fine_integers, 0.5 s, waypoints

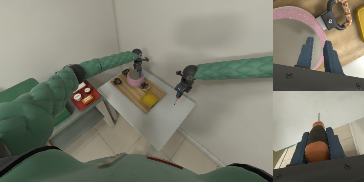R 609 -263 1005, 0 0 -100, 63 -78 0, 29. L 887 31 892, -13 -16 -98, -98 -15 16, 20. Base. Head 5 53. Camera 139 1 1662, 59 5 -81, 8 -100 0
60933,-26292,100495,-29631,-10423,38,2878,88735,3127,89203,22317,-18977,39,2000,0,0,0,817,9337

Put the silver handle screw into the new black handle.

60959,-26221,100423,-29643,-10419,79,0,87362,1510,89203,10996,-28262,826,2000,-5,2,2,805,9324
